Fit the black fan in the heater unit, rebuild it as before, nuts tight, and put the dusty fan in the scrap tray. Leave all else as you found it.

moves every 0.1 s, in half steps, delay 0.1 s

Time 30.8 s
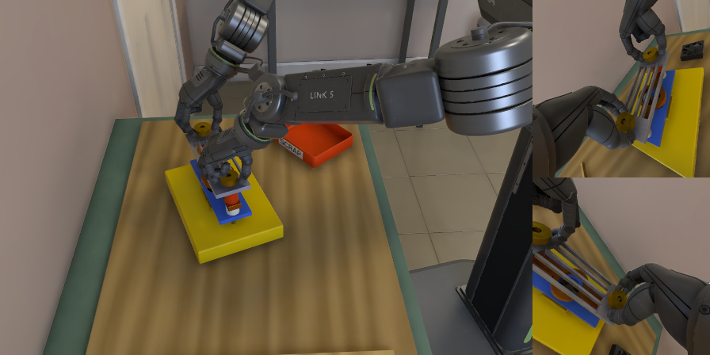C542 R466650456500600500407500462030t513517605i520560605m505560606r492534555l482533550e521572524 L480650421500600500596500473031t513483604i520440605m505439605r492467555l482467550e555575370

R502496501499436502500t500505500i500498500m500499500 L502498501499436502500t500501500i500501499m500504500
R500494500499452502500t501503499m500497498 L502496501499452502500i499500499m500504500
R502494501499466502500t501509498i500496499m500494498r500500498l501500498 L502496501499466502500m500504500
R501494498499470502500t501515496i499493498m500491497 L503494499500470500500t500497500i499501500m499500500
R503494499500474500500t501513497i499494499m500493498r500500497 L502494501500474500500t501492499i500504500m500502499r500500499l500500499
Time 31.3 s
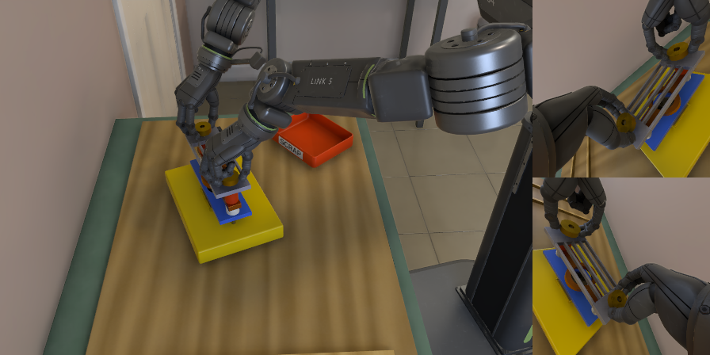C542 R466650456500600500427500431026t513520605i520559605m505558605r492534555l482533550e522571526 L480650421500600500599500510029t513484604i520442605m505444605r492467555l482467550e554577373

R503494499500478500500t501513497i499493499m500493498l501500498 L502494501500478500500r500500497l501500498
Rt500511497i499495499m500494498r500500498 Lt500493499i500504499m500503499
Rr500500498l500500498 Lt500492499i499504499m500504499l501499498
Rr500500498l500500498 Lt501490498i499505499m500504498r500500498l501500498
Ri500495499r500500498 Lr500500498
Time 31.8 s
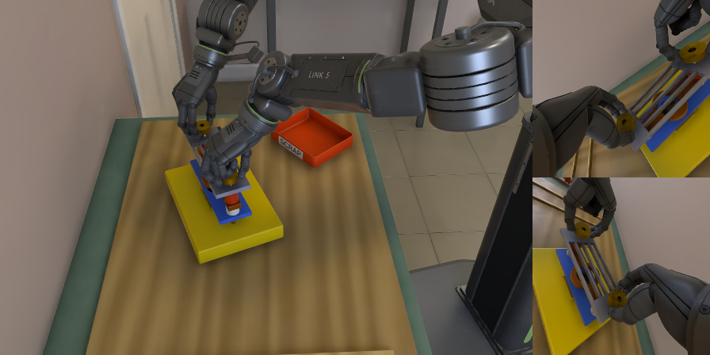C542 R466650456500600500437500422025t513520604i520558605m505557605r492534552l483533547e522573527 L480650421500600500597500524026t512482604i520443605m505444605r492467553l483467548e553578375

Lt501488498i499507499m500505499r500500498l500500498
Rt501511498r500500498l500501498 Lm500505499r500500498l500500498
R504488500e499494497 L503488499t501489498r500500498e499486502
R504470500e499484502 L503468499
R501448503r500501499l500501499e504472506 L504448497t502488497m500505498r500499498l500499499
